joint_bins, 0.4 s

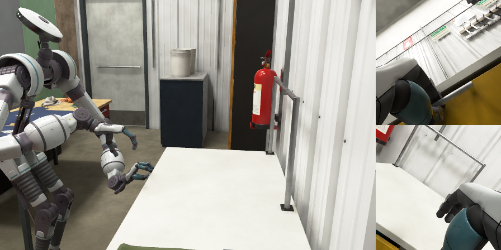R joints 32 59 -27 137 11 -62 56, 610 -244 963, 41 4 -91, 91 8 41, 81, tips 21 8 153, 30 108 155, 6 109 154. L joints 49 22 -83 72 -97 -85 131, 683 20 729, 100 -2 -9, -9 0 -100, 0, tips 21 -52 151, 28 -64 153, 6 -63 151. Torso joints 487. Base. Camera 1114 -1736 1502, -13 96 -26, 99 13 0

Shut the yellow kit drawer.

128 128 128 128 128 128 128 173 128 128 128 128 128 128 128 128 128 130 126 129 124 129 129 131 0 128 128 128 128 128 128 128 128 128 128 128 128 128
